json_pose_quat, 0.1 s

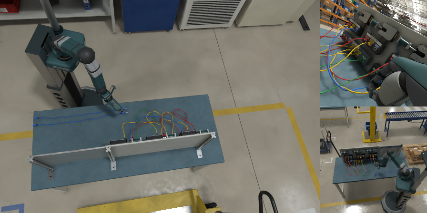R 518 -251 1078, 30 -2 -95, 72 -65 24, 0, tips 12 47 118, 20 50 122, 7 44 65. Base. Camera 747 -864 2802, 3 38 -92, 98 19 11
{"arm": {"position": [0.518, -0.251, 1.078], "rotation": [0.074, 0.898, 0.412, 0.134], "gripper": 0.000, "thumb": [0.012, 0.047, 0.118], "index": [0.020, 0.050, 0.122], "middle": [0.007, 0.044, 0.065]}, "base": [0.000, 0.000, 0.000]}

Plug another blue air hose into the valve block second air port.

{"arm": {"position": [0.479, -0.246, 1.061], "rotation": [0.043, 0.925, 0.328, 0.188], "thumb": [0.016, 0.056, 0.114], "index": [0.021, 0.039, 0.116], "middle": [0.007, 0.044, 0.062]}}
